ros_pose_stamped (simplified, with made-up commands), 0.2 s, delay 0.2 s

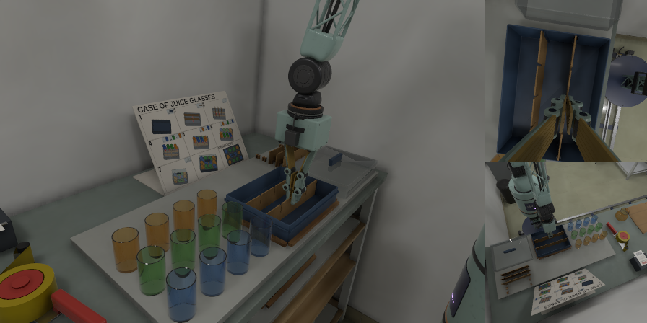R 571 68 917, 0 0 -100, -100 0 0, 2. Camera 202 780 1363, 57 -72 -40, -77 -64 5
pose: {position: {x: 0.5709, y: 0.0679, z: 0.9174}, orientation: {x: -0.706, y: 0.708, z: -0.001, w: 0.000}}
gripper: {position: 0.0018}

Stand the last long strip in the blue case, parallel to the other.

pose: {position: {x: 0.5708, y: 0.0679, z: 0.9173}, orientation: {x: -0.707, y: 0.708, z: -0.002, w: 0.000}}
gripper: {position: 0.0158}
